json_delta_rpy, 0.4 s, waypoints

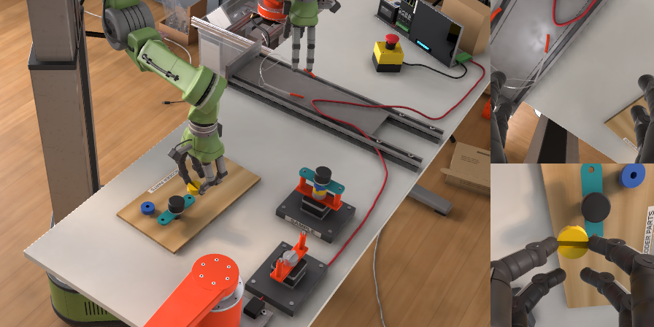R 223 -442 115, 0 0 -100, -66 75 0, 27, tips 18 -20 147, 18 22 147, -18 16 145, -18 -15 145. L 483 -89 227, 0 0 -100, 0 -100 0, 126, tips 18 74 147, 18 -74 147, -18 -74 147, -18 74 147. Base. Camera 135 -1581 1207, 12 73 -67, 99 -10 7

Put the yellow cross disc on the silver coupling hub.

{"right": {"position": {"x": 69.0, "y": -68.7, "z": 25.5}, "rotation": {"roll": -0.1, "pitch": 0.2, "yaw": 4.6}, "grip": 0.10, "thumb": {"thumb_x": 0.0, "thumb_y": 4.2, "thumb_z": -1.6}, "index": {"index_x": 0.5, "index_y": -6.7, "index_z": -2.5}, "middle": {"middle_x": 0.0, "middle_y": 0.9, "middle_z": -0.6}, "ring": {"ring_x": 0.0, "ring_y": -0.9, "ring_z": -0.5}}, "left": {"position": {"x": -0.2, "y": 0.2, "z": 0.0}, "rotation": {"roll": -0.1, "pitch": -0.1, "yaw": 0.0}}, "base": {"forward": 0.1, "left": 0.0, "turn_left": 0.0}}
